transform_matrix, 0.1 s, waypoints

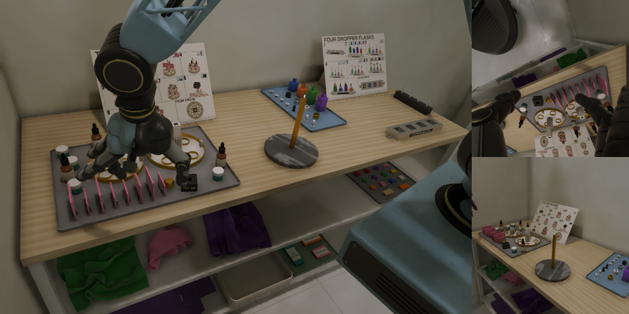R 541 391 225, 17 -13 -98, 64 77 1, 104, tips 0 -69 176, 30 125 157, 0 58 178, -30 125 157. Camera 40 601 684, 60 -53 -60, -60 -79 10
matrix: -0.753 0.636 0.167 0.541 0.623 0.771 -0.129 0.391 -0.211 0.007 -0.977 0.225; gripper: 0.104; thumb: 0.000 -0.069 0.176; index: 0.030 0.125 0.157; middle: 0.000 0.058 0.178; ring: -0.030 0.125 0.157

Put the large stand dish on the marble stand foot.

matrix: -0.552 0.813 0.187 0.620 0.777 0.582 -0.239 0.335 -0.303 0.013 -0.953 0.213; gripper: 0.080; thumb: 0.000 -0.058 0.176; middle: 0.000 0.044 0.178
